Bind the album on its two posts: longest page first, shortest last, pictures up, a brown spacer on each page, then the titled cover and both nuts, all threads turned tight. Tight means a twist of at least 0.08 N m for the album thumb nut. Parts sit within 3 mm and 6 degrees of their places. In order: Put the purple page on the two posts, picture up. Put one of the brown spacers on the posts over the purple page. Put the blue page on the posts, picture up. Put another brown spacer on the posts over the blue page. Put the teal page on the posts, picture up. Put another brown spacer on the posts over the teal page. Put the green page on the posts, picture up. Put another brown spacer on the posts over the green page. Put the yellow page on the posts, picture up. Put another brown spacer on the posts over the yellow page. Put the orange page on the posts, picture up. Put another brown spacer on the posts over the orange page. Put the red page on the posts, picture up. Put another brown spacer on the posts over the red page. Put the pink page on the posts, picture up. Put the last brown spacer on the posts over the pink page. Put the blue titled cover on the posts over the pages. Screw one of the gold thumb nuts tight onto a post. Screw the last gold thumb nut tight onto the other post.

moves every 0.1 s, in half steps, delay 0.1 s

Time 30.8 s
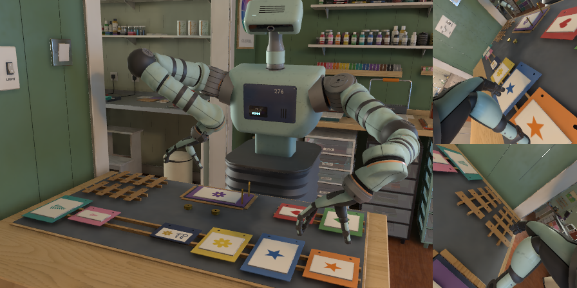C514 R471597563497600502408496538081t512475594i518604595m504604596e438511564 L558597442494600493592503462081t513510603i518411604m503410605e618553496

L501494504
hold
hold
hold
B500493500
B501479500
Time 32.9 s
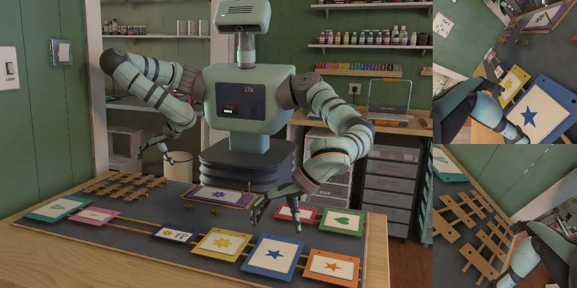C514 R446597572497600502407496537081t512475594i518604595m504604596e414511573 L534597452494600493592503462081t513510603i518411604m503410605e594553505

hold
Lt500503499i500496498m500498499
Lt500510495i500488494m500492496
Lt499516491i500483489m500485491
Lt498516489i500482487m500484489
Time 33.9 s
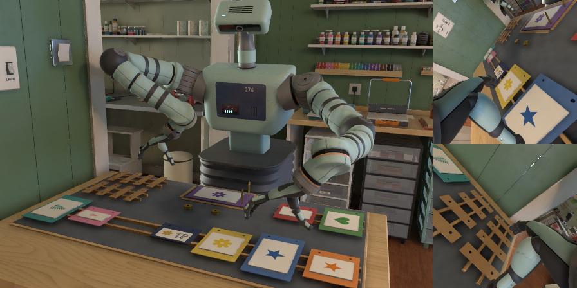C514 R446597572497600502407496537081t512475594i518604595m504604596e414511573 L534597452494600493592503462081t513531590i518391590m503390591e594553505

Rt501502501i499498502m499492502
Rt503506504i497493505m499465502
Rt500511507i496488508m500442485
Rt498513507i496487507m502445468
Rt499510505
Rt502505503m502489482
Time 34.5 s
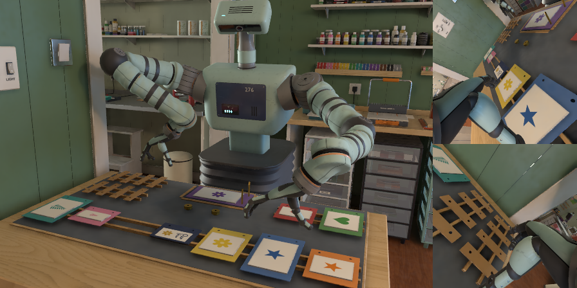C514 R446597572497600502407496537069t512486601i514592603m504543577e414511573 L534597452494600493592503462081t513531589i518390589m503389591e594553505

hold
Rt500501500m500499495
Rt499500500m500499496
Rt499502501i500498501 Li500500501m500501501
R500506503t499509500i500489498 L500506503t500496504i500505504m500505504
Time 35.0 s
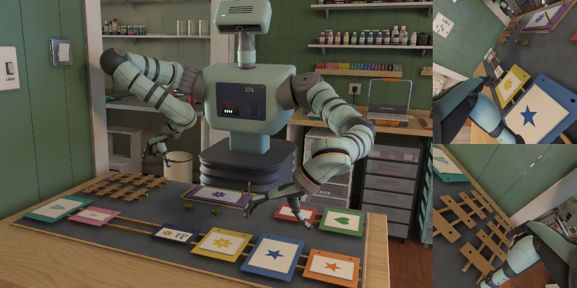C514 R446597572497600502407496537061t513489603i513589604m505537563e414511573 L534597452494600493592503462081t513531589i518390589m503389591e594553505

R500522503t500513496i500483491 L500520503
R500542503t500512494i500486488 L500538503t500496503i500505504m500505504
R498560501i500490489 L500554503t500497502
R500558503t500502493i500491495 L501554502t500499500i500501500m500501500
R500542503i500496498 L498540501t500492504i500506503m500504501
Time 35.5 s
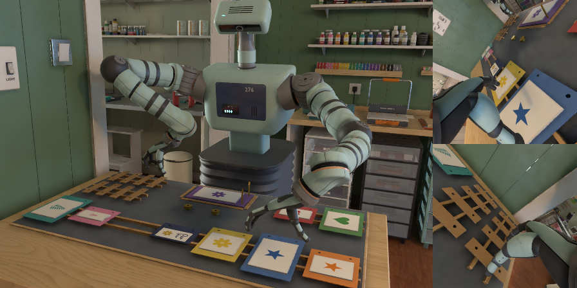C514 R446608572496600502407496537030t517510604i513569592m505536563e416521569 L534607452494600493592503462081t513526594i518396594m503395595e591558507

R500522503497500500500i501497499 L500520503t500499501i500499500m500499500
Rt499498488i501498499 L501504504t500494504i500505503m500503502
R500498503t500506492i500498500 Lt500503499i500498499m500499500
Rt500500499 Lm500499500
Rt500498500
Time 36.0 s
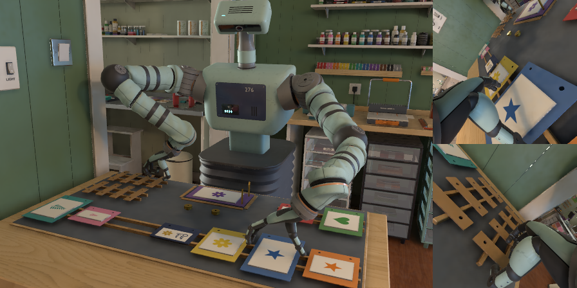C514 R446612572497600501407496538027t513510592i514563591m505536563e416524569 L534611451494600493592503462081t513523596i518398596m503397596e590560507

Rt500502498
R501498502
R502500503
R501502504t500505499
R502506506t499502500i500498500m500500499
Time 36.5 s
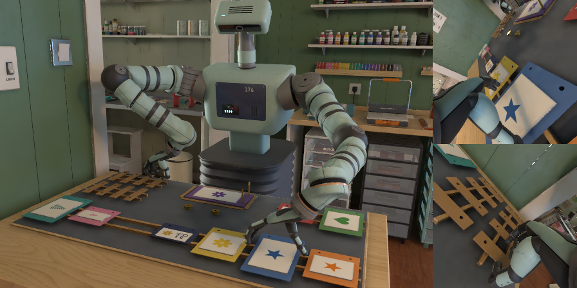C514 R446612572497600501407496538025t513512591i513563591m505536563e416524568 L534611451494600493592503462081t513525595i518396595m503395596e590560507

R502510506t500501500m500500498
R501516504i500499500m500501500
R501518502t500502500i500498500m500500499
R501514502t500501500i500501500m500500501
R500506503
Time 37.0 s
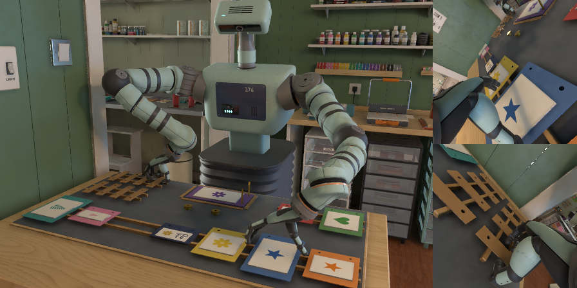C514 R447616573496600501407496538022t513515590i514561591m505537562e417527567 L534611451494600493592503462081t513525595i518396595m503395596e590560507

hold
Ri500501500
R501498502
Rt500501500i500499500
Rt501506500i500495500
Rt501505500
Rt501504500i501495500
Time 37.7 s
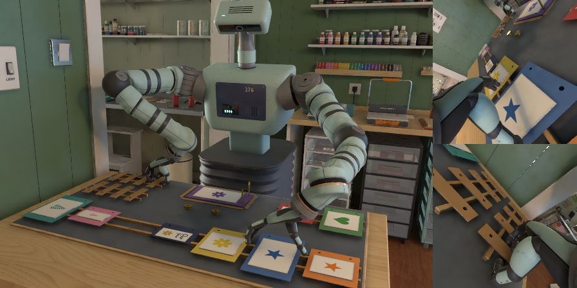C514 R447618573497600501407496538017t514518591i514560592m505537562e417528567 L534611451494600493592503462081t513525595i518396595m503395596e590560507

Ri501495500
Rt500502500
Rt500502500i500497500
Rt500499499i500499499
Rt500502499i500497499m500500498
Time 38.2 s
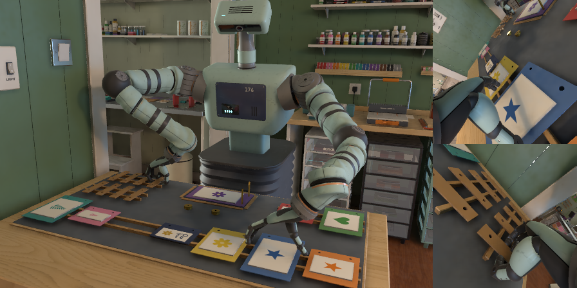C514 R447618573497600501407496538012t514521591i515555592m505537562e417528567 L534611451494600493592503462081t513525595i518396595m503395596e590560507

Rm500500497
Rt500504499i500496499
Ri501495499m500500497
hold
Ri501495498m500500497e489512511
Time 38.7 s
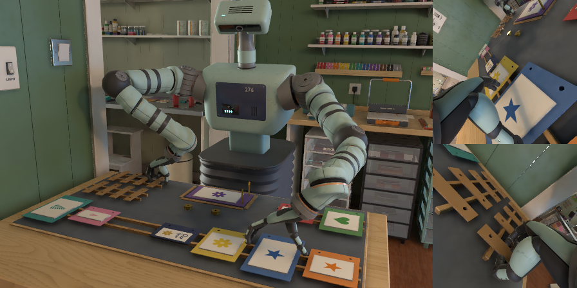C514 R447618573497600501407496538011t514522590i515554592m505537559e417528567 L534611451494600493592503462081t513525595i518396595m503395596e590560507

Re477530523
Re472538529
Rm500500498e478532524
hold
R501494502e499492498
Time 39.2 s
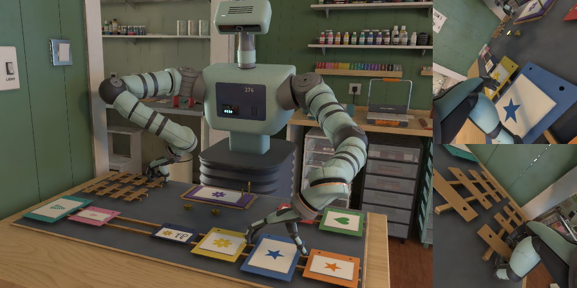C514 R447617573497600501407496538011t514522590i515554592m505537556e412535572 L534611451494600493592503462081t513525595i518396595m503395596e590560507

R501484502e505478494
R507470500e506468491
R518452494e507466490
R536444485
R557446476
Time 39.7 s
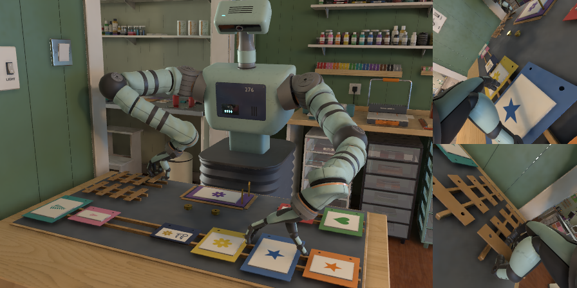C514 R449611572497600501407497538011t514522591i515554592m505537555e413530571 L534611451494600493592503462081t513525595i518396595m503395596e590560507

R573456467
R586472462
R592484460
R596492457
R596498457
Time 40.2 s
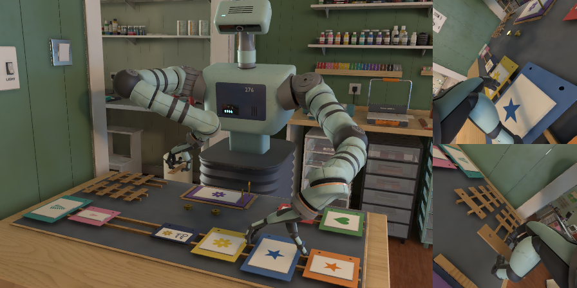C514 R472602561496600501407496537011t514522591i515554592m505537555e435528554 L534611451494600493592503462081t513525595i518396595m503395596e590560507

R596498457e586520464
R596498457
R596498457
R594498455
R594498455
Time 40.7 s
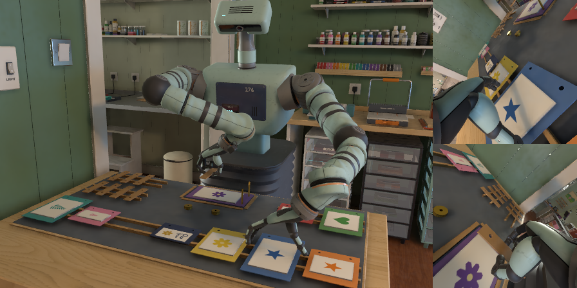C514 R499601549496600502407495538011t514522591i515554592m505537555e461530547 L534611451494600493592503462081t513525595i518396595m503395596e590560507

R588500460
R576504464e574516501
R555506473e554520504
R531508484
R514506492
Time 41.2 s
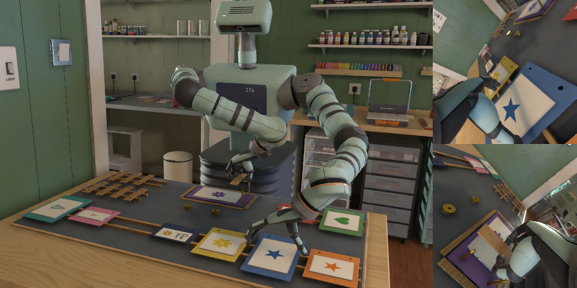C514 R519603540496600502407496538011t514522591i515554592m505537555e479533547 L534611451494600493592503462081t513525595i518396595m503395596e590560507

hold
hold
R498498501499500498500
hold
hold
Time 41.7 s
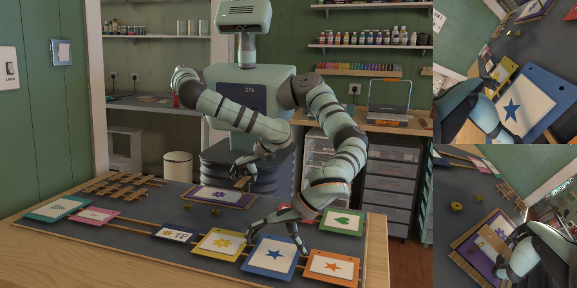C514 R520604539497600501407497538011t514522591i515554592m505537555e480533547 L534611451494600493592503462081t513525595i518396595m503395596e590560507

Re496514501
Re496522501
R506500501500502500500
R516502495498504501500e518518504
R515504496
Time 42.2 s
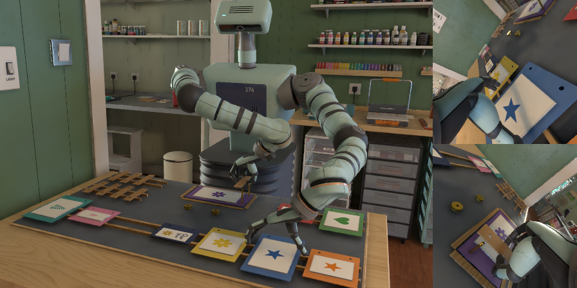C514 R521604538497600501408497538011t514522591i515554592m505537555e481537547 L534611451494600493592503462081t513525595i518396595m503395596e590560507

R507504500
R501502502500500500500
R497502502
R497502502
R498502501
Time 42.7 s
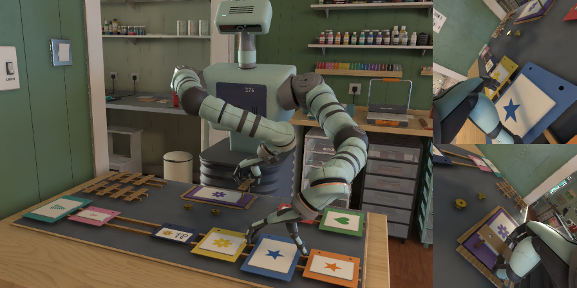C514 R523606538496600501408496539011t514522591i515554592m505537555e482539548 L534611451494600493592503462081t513525595i518396595m503395596e590560507

R500500503
R498500504
hold
R498498501
R501498502
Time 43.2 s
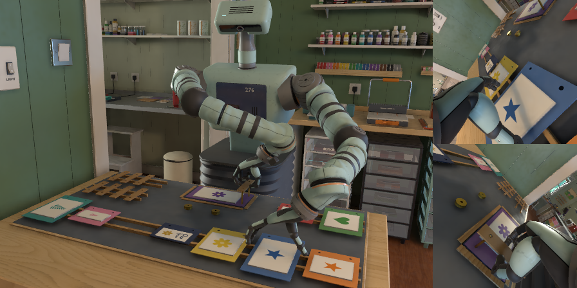C514 R523606538496600501408496539011t514522591i515554592m505537555e482539548 L534611451494600493592503462081t513525595i518396595m503395596e590560507

hold
R500502503e500512503
R498506504
R498506504
R497504502
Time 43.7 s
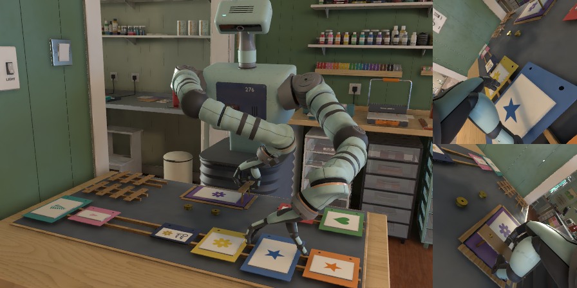C514 R523608538496600501408496540010t514523590i515554592m505537555e482541548 L534611451494600493592503462081t513525595i518396595m503395596e590559507

R498502501
hold
R500500503
hold
hold
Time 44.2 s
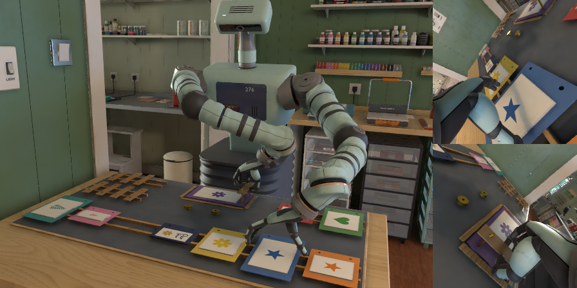C514 R523609538496600501408496539010t514523590i515554592m505537555e482542548 L534611451494600493592503462081t513525595i518396595m503395596e590559507

hold
R498498504
R500500503
hold
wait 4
R495496504
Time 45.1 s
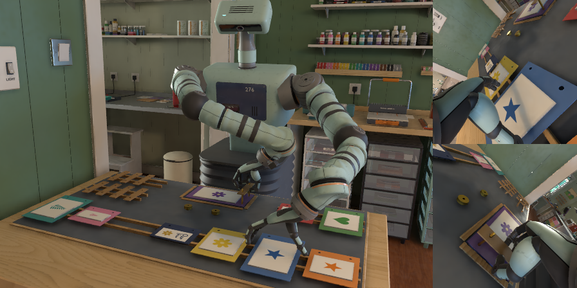C514 R523609538496600501408496539010t514523590i515554592m505537555e482542548 L534611451494600493592503462081t513525595i518396595m503395596e590559507

hold
hold
R500504503
R500512503
R500522503499500498500
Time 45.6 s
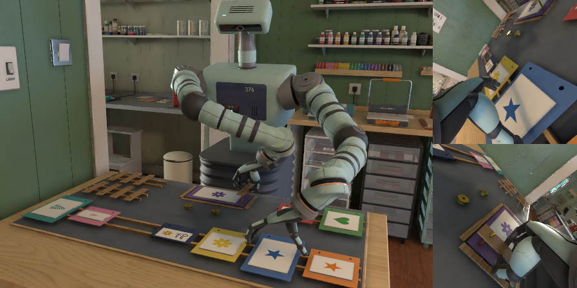C514 R523611538496600501408496539010t514523591i515554592m505537555e482543548 L534611451494600493592503462081t513525595i518396595m503395596e590559507

R501526504499498498500
R499524506499498498500
R498516504
R498506501
hold
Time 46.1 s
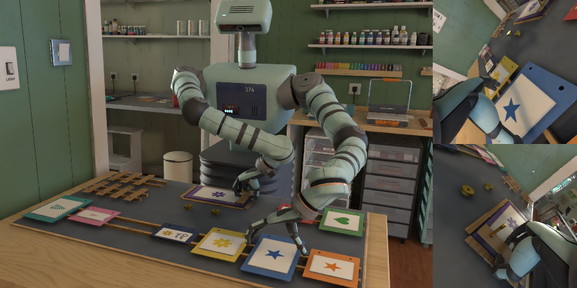C514 R523616538497600501408497539010t514523591i515554592m505537555e482547549 L534611451494600493592503462081t513525595i518396595m503395596e590559507

R500498503
hold
L500498503
L498504504498500497500
L495510504498500494500
hold
